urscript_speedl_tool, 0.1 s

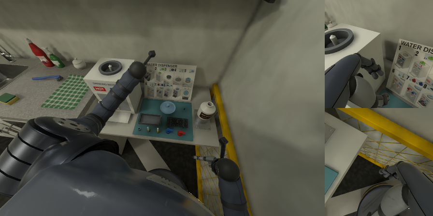R 222 643 122, -49 81 32, 85 53 -4, 96, tips 15 -12 123, 21 106 124, 4 106 125, -13 107 122, -28 104 102. L -106 439 555, 32 87 38, 72 4 -70, 39, tips 15 -20 124, 24 -73 126, 6 -74 126, -10 -40 66, -22 -39 60. Base. Head 28 54. Camera 763, 0 81 59, 100 0 0

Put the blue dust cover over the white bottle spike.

speedl(in_tool([0.000, 0.000, 0.000, 0.00, 0.00, 0.00]), a=5) # right
rq_move(0) # right
set_thumb([0.000, 0.000, 0.000]) # right
set_index([0.000, 0.000, 0.000]) # right
set_middle([0.000, 0.000, 0.000]) # right
set_ring([0.000, 0.000, 0.000]) # right
set_little([0.000, 0.000, 0.000]) # right
speedl(in_tool([-0.024, 0.143, 0.179, -0.07, 0.20, 0.10]), a=5) # left
rq_move(152) # left
set_thumb([0.000, 0.000, 0.000]) # left
set_index([0.000, 0.000, 0.000]) # left
set_middle([0.000, 0.000, 0.000]) # left
set_ring([0.000, 0.000, 0.000]) # left
set_little([0.000, 0.000, 0.000]) # left
set_base([0.000, 0.000, 0.00])
set_head([0.00, 0.00])
